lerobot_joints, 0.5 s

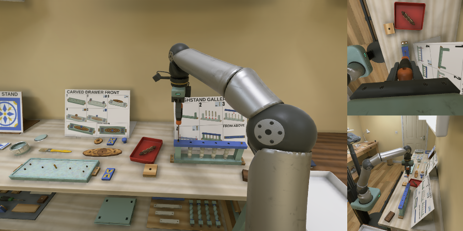R joints 17 27 55 66 -22 97 -54, 535 152 289, 0 0 -100, 100 -7 0, 31. Torso joints 409. Camera 22 153 584, 86 3 -52, 4 -100 0
{"j1.pos": 16.8, "j2.pos": 26.5, "j3.pos": 55.3, "j4.pos": 65.8, "j5.pos": -21.7, "j6.pos": 97.5, "j7.pos": -53.5, "grip.pos": 29, "t1.pos": 408.6}

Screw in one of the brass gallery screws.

{"j1.pos": 8.5, "j2.pos": 23.1, "j3.pos": 39.6, "j4.pos": 65.8, "j5.pos": -14.6, "j6.pos": 95.6, "j7.pos": 9.6, "grip.pos": 20, "t1.pos": 408.4}
